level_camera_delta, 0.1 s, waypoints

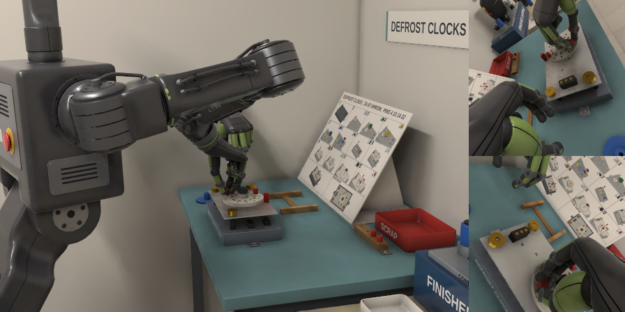R -30 413 1344, 1 100 1, 79 -1 61, 3, tips 15 38 124, 24 56 125, 6 55 124, -10 42 56, -22 42 51. L -16 388 1548, 0 100 0, -50 0 86, 35, tips 15 -22 125, 24 -72 125, 7 -72 125, -10 -40 66, -21 -39 60. Base. Camera 514, -1 24 97, 100 3 0

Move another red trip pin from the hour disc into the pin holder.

R500485500500501500497t501511497i498493498m500496498r500501499l501499501 L500500500500499500499t500500500i500500500m500500500r500500500l500500499 B500500500
